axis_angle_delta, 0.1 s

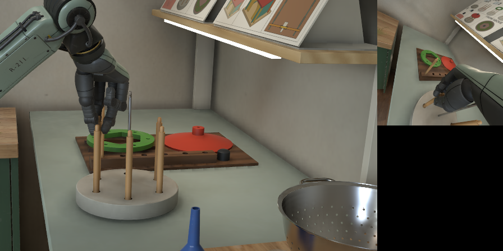R 601 56 147, 0 0 -100, 67 75 0, 0, tips 20 47 149, 31 64 150, 8 68 150, -13 50 69. Base. Camera 396 -1017 436, 33 91 -25, 94 -33 5

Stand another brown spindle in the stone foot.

position: 0.0 0.0 0.0; rotation: -0.67 0.71 0.24 0.1; gripper: 0.2; thumb: 0.0 -0.1 0.0; index: 0.0 0.1 0.0; middle: 0.0 0.1 0.0; ring: 0.0 0.0 0.0
